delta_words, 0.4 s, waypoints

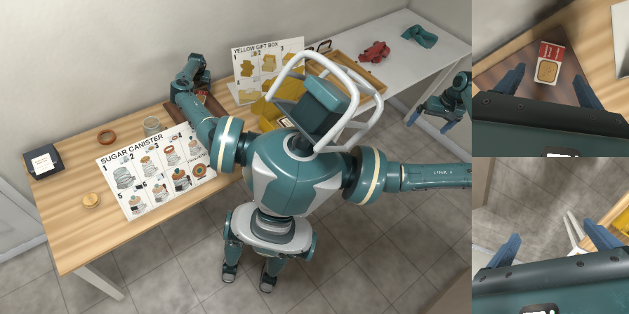R 747 758 695, 0 100 0, -97 0 22, 110. L -114 1050 1169, 3 96 26, 99 1 -15, 84. Base. Camera 1159, 6 82 57, 100 -7 0

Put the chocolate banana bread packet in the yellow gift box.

R right 0 L right 4 down 79 away 3
